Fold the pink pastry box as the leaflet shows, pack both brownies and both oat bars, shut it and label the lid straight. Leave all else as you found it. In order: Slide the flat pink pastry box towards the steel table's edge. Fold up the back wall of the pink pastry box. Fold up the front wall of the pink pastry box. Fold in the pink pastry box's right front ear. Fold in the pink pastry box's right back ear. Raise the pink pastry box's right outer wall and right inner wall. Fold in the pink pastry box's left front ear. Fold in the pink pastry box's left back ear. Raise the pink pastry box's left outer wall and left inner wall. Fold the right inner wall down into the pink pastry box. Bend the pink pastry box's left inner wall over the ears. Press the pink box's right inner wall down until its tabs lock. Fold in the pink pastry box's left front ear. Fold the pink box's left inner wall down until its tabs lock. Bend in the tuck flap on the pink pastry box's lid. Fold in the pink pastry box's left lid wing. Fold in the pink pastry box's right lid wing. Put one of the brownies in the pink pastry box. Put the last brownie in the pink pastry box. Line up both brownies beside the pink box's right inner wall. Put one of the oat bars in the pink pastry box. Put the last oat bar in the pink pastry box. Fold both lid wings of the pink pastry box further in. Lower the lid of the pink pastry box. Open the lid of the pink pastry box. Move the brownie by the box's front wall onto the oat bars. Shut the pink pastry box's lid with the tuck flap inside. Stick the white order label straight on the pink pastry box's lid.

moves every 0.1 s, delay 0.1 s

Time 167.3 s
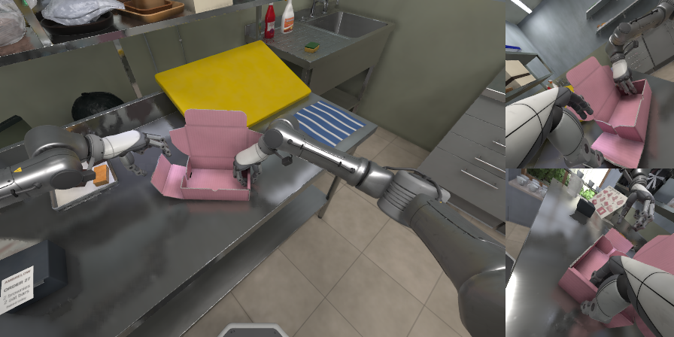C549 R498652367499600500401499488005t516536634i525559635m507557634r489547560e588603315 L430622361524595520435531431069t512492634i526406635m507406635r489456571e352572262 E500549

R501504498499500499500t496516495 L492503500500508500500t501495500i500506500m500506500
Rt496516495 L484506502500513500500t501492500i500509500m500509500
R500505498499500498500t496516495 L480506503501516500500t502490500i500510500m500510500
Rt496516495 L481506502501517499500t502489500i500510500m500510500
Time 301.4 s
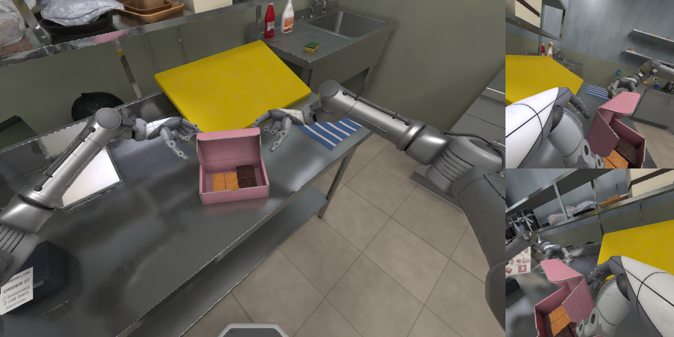C549 R512620385438564454434490575067t511505634i526589635m507588635r489543571e606582317 L456621378574561472457511411051t511499633i516411635m507453579r490457571e380606287 E500549

R517477509505510485500t500502500 L484502503504504501500t500498501i500501500
R510475509505510485500t500503500 L490503504507507502500t500497501
R502472510506510486500e501454508 L493505505510509503500t500497500
R493470510506510486500t500503500 L494507506513512504500t500497500
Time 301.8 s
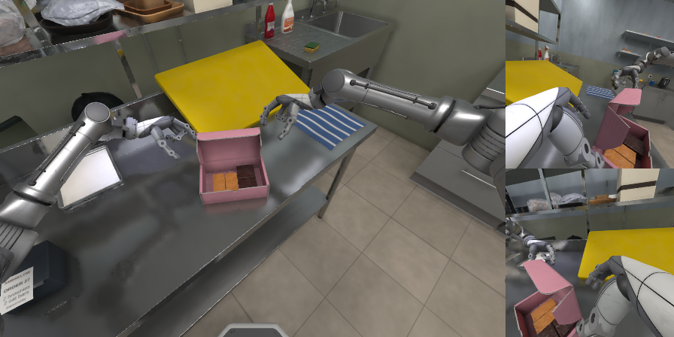C549 R518612390448579467444498583065t512508634i526589635m507588635r489543571e613566317 L449623380571565472450517415048t511496634i516411636m507453580r490457571e380605288 E500549

R487469509505510486500t500503500 L494508507515514504500t500497500
R482472507505510486500t500503500 L495508507517515504500t500497500
R479477506505509486500t500503500 L497508507518516505500
R476482504505510486500 L499507506517515505500t500497500
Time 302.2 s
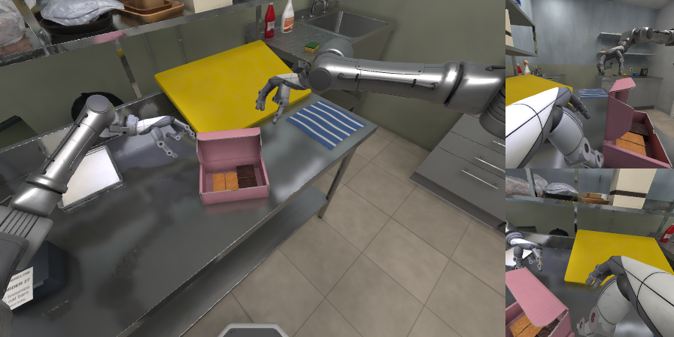C549 R513601395461590479456502590061t512511634i526589635m507588635r489543571e610548320 L446627384562574474434531432044t511493634i516411636m507453580r490457571e385604294 E500549

R473487501505510485500t500502500 L500506506515513504500t500497500
R469493499506510485500 L500505505514512504500t500497500
R465498497506510485500e454488517 L499505504513512504500t500497500
R461503495506511485500 L499505505513512504500t500497500
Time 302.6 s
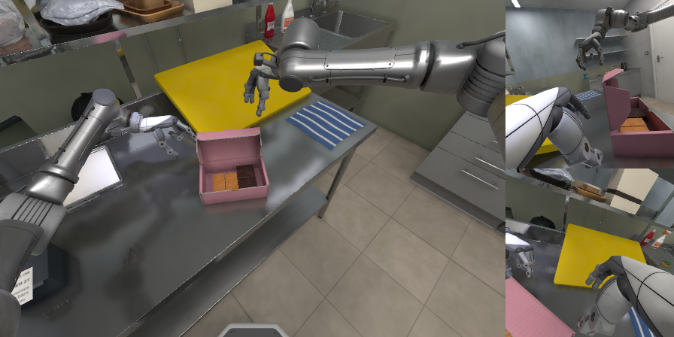C549 R500597396481598491472503596059t512513634i526589635m507588635r489543571e593538328 L445631387552583481419540457041t512489634i516411636m507453580r490457571e391602301 E500549

R458505494506511484500 L499505505513511504500
R460510493505509487500 L500505505513511504500
R464513493503506491500 L500504504513512504500
R477512494 L502502503510509503500
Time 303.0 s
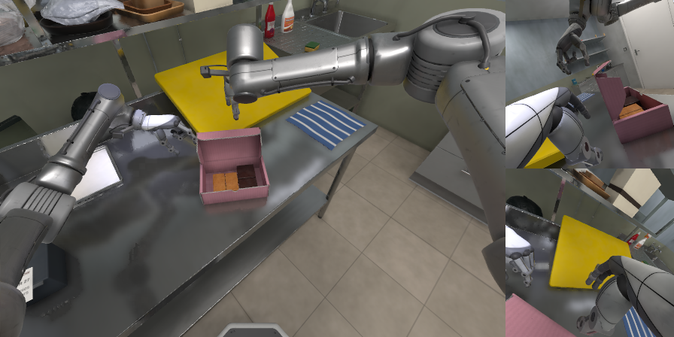C549 R486600395497600499484501599059t512513634i526589635m507588635r489543571e576536332 L445633389546588488413542475039t512487634i516411636m507453580r490457571e394600305 E500549

R491505496501501499500
L502499499
hold
R501499499
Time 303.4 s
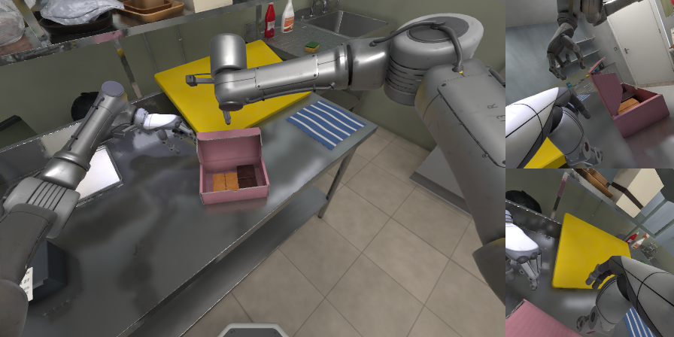C549 R482602394500600500486500599059t512513634i526589635m507588635r489543571e569538333 L445634390544589491411542483039t512487634i516411636m507453580r490457571e396599307 E500549

hold
hold
L500499498
hold
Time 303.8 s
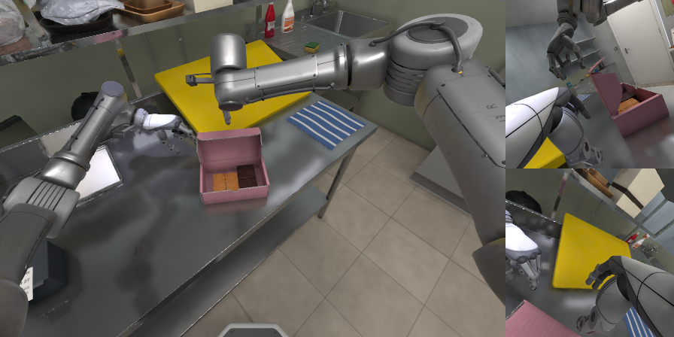C549 R482602394500600500486500599059t512513634i526589635m507588635r489543571e569538333 L445634390544589491411542483039t512487634i516411636m507453580r490457571e396599307 E500549

hold
hold
R503504493e500499500 L523502500497501506500t500501500i500502500
R505508487e504502500 L544505502495503513500t500498500i500506500
R507509484 L554506503495503515500t501494500i500509500
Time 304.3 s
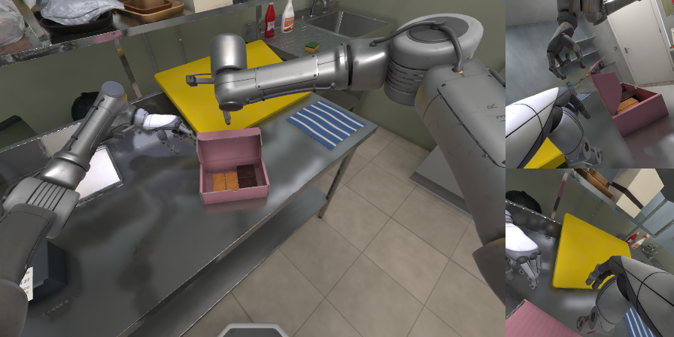C549 R482603394500600500485500599059t512513634i526589635m507588635r489543571e569538333 L447635390542590489410540483039t512488634i516412636m507453580r490457571e397599308 E500549

R508509482 L550505502496502514500t501491500i500510500
R505508478501500500500 L546506500497501512500t501492500i500506500
R504508475502500500500 L544506499498501511500t501492500i500506500e527494515
R504510472502500500500 L541506498499500510500t500500499
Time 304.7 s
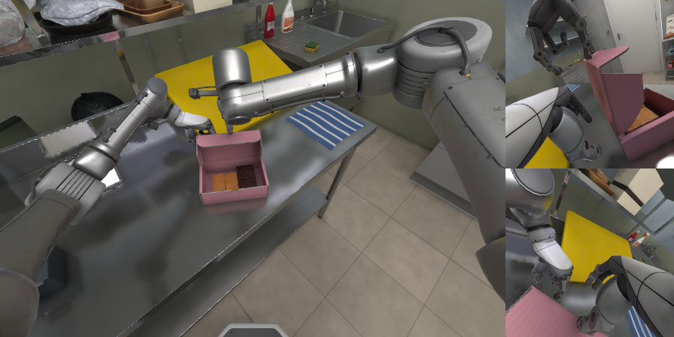C549 R484607385500600501486499599059t513513634i526589635m507588635r489543571e574540333 L468639391521596481403518484024t514479634i516423636m507453580r490457571e410596317 E500549

R505512470502500500500 L538505498500500508500t501489497i502516496m500500498r500500498
R505515470502500500500e507510500 L528505495500500505500t500498500i500501500m500500501r500500501
R505517471t500499501e507510500 L519503491500500503500t500498501m500500501r500500501
R504519471502500500500e505513500 L510502487t500497500i500501500m500500501r500500501
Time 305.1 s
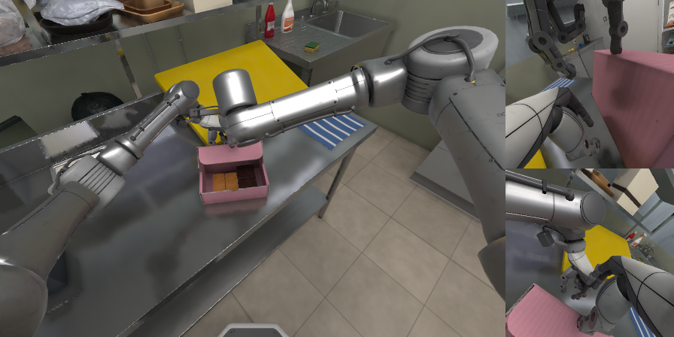C549 R485611375499600504486496599058t513514634i526589635m507588635r489543571e576543332 L480642390511597480402508484012t515471633i517433634m507453579r490457570e416596319 E500549

R504521472e504517500 L505503486t500499500i499498500
R504522474502500500500e503518501 L501500491
R504521477 L500499496
R503515484t500499500 Li500498500
